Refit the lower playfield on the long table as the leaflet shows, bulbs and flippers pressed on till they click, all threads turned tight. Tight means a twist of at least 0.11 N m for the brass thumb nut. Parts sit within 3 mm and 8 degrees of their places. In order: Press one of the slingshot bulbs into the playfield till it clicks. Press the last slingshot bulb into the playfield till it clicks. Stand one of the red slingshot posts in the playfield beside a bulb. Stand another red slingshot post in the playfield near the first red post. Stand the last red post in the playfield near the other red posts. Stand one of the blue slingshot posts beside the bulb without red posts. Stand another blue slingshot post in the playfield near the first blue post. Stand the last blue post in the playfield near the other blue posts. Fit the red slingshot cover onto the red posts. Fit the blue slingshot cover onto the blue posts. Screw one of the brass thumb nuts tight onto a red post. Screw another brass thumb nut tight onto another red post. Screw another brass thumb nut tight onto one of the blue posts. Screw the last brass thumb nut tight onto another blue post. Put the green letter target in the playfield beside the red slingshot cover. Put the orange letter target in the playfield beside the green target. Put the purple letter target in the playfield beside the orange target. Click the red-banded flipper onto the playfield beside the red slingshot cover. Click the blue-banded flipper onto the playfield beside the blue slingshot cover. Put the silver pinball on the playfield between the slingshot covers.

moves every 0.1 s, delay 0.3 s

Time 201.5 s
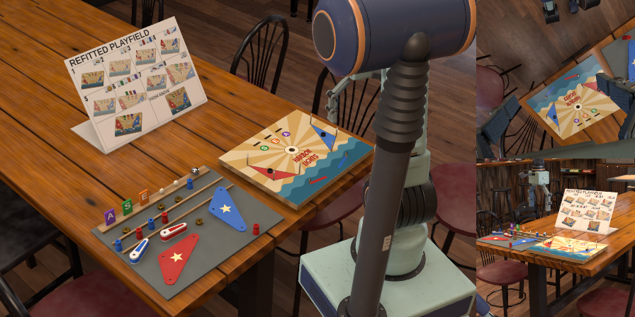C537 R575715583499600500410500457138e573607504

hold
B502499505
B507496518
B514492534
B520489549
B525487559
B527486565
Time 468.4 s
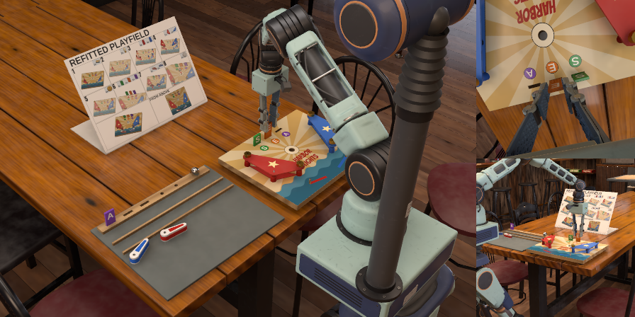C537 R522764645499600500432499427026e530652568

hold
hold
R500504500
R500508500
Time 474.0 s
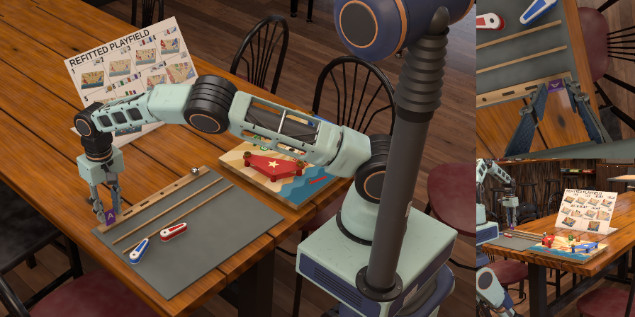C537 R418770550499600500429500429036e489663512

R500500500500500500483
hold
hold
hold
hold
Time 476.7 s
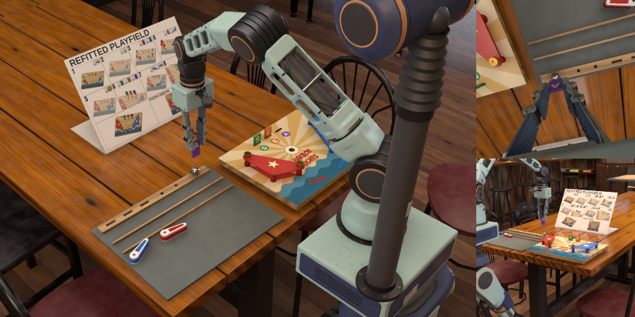C537 R474748601500600499431499428026e512636535

R547500543e518507529
R548500543e519510531
R547501543e520513530
R547502543e520516531
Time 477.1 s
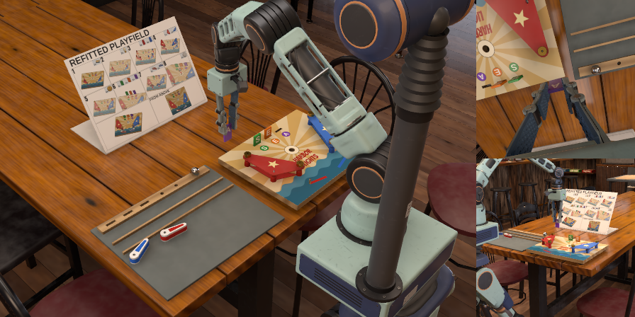C537 R495749621499600500431500427026e520638547

R545506540500499500500e521519531
R538513533e518521528
R531518527
R519522518
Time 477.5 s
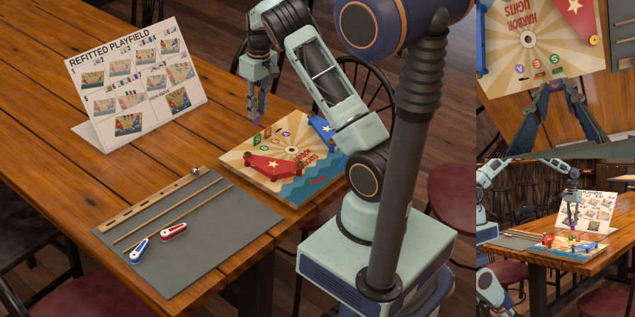C537 R516749641500600500431500427026e529644561

R510522510
R503517504
R501511501
R500505500
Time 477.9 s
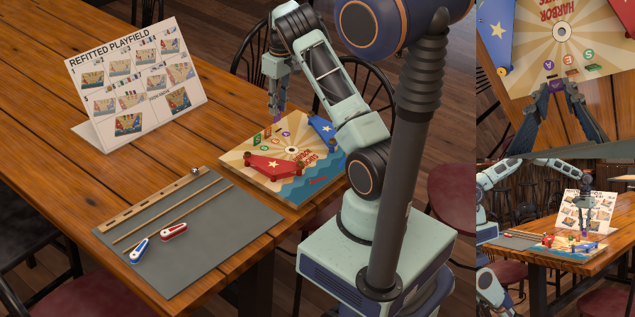C537 R529756653499600499432499427026e535653572

hold
hold
R500500499
hold
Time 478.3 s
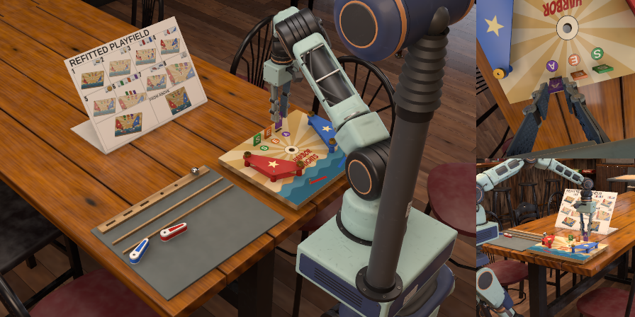C537 R530762654499600500432500427026e536656574

R500501500
R500502500
R501504499
R501505499
R500505500
R499505501
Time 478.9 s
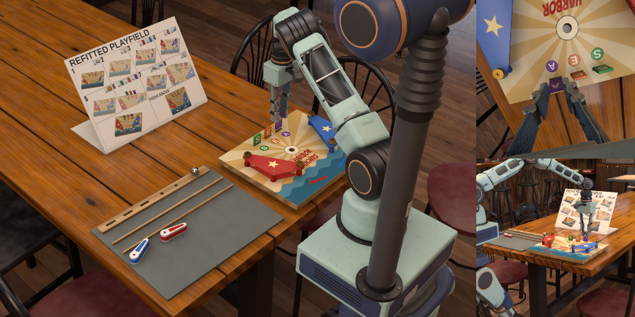C537 R530762654500600500432500427026e536656574

R500504501
R500503500
R500502500
hold
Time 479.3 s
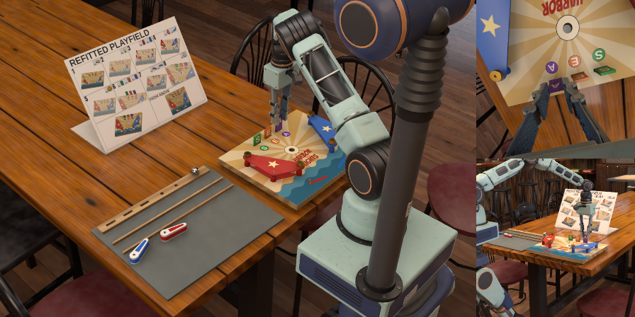C537 R530764654500600500432500427026e535657574

R500501500
hold
hold
R500504500
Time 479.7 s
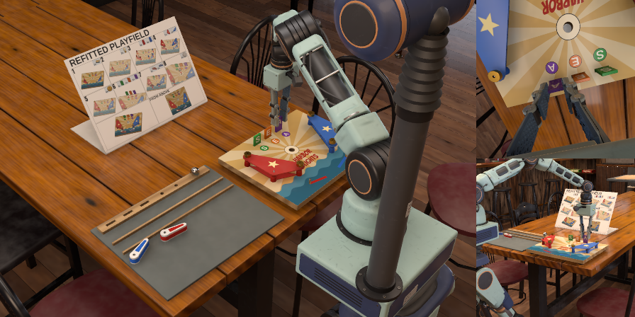C537 R530765654499600500432500427026e535658575

R500507500
R500508500
R500506500
R500503500
R500501500500499500510
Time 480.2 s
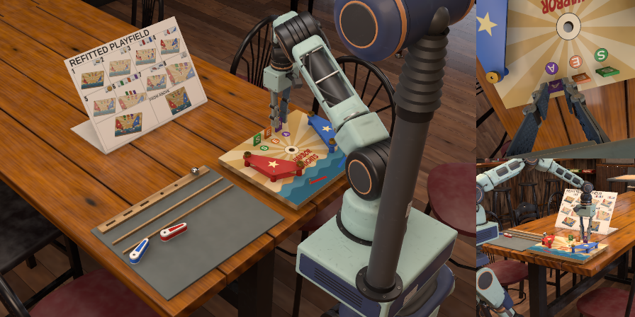C537 R530767654500600500432500427026e535659575

R500501500500499500509
R500500500500500500500
hold
hold
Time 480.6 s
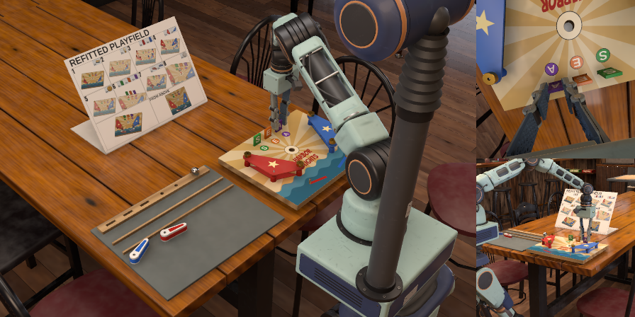C537 R530769654500600500432500426029e535659575

hold
hold
hold
R500493500
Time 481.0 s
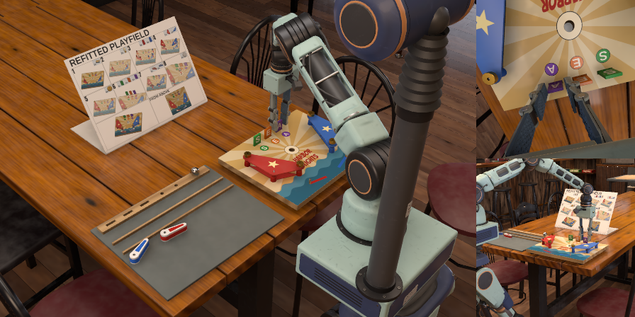C537 R530769654500600500432500426036e535659575

R500485499
R496477494500498500500
R491475486500496500500
R480479472500491500500
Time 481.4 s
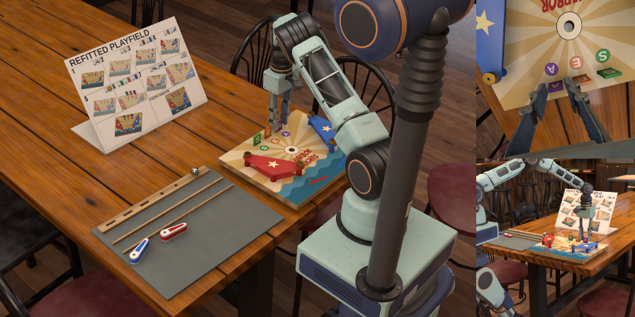C537 R530768654500600500432500426036e535659575

R472486458500486500500
R466493451500483500500e482471466
R465498448499482499500e483475466
R465500448499482499500e487478469
